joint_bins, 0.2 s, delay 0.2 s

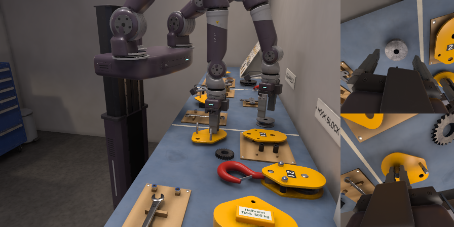R joints -20 35 43 99 -1 2 16, 346 -85 934, 1 0 -100, 9 -100 0, 15. L joints -8 55 12 90 0 22 -2, 487 128 961, 1 0 -100, -18 -98 0, 94. Torso joints 877. Base. Camera 636 -892 1301, -48 81 -34, 86 50 -2

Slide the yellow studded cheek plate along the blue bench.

126 132 128 121 111 130 126 21 128 128 126 130 128 128 128 255 127 128 128 128
